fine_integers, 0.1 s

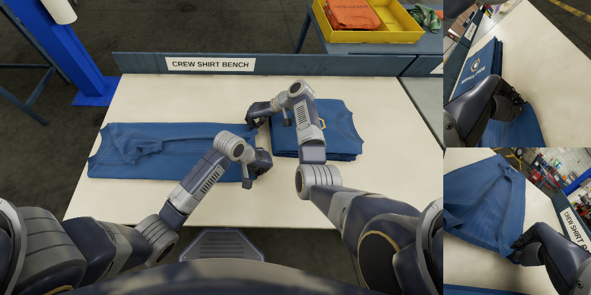R 572 -134 33, 0 7 -100, 21 97 7, 0, tips 15 41 125, 22 53 127, 2 52 125, -13 47 122, -27 49 109. L 364 -129 36, 0 4 -100, -20 98 4, 0, tips 14 -37 125, 21 -52 126, 2 -49 126, -12 -47 122, -27 -49 110. Base. Head 0 60. Camera 100 -1 685, 50 0 -87, 0 -100 0
57162,-13371,3319,-3341,-31153,-1066,0,1519,4062,12496,2189,5323,12653,227,5164,12545,-1282,4661,12185,-2719,4862,10942,36437,-12887,3571,-3208,31223,563,0,1374,-3664,12460,2105,-5150,12569,164,-4938,12563,-1239,-4714,12185,-2721,-4911,10967,0,0,0,-10,10503

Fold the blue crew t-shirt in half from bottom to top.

57175,-13006,4627,-3341,-31155,-940,0,1979,7971,10312,1859,2867,11488,451,4111,12004,-1279,4647,12180,-2754,4947,10939,36409,-12514,4808,-3200,31109,486,25,1973,-7551,10369,1890,-2944,11466,506,-3879,11975,-1241,-4797,12171,-2712,-4908,10967,2,2,-1,-10,10493
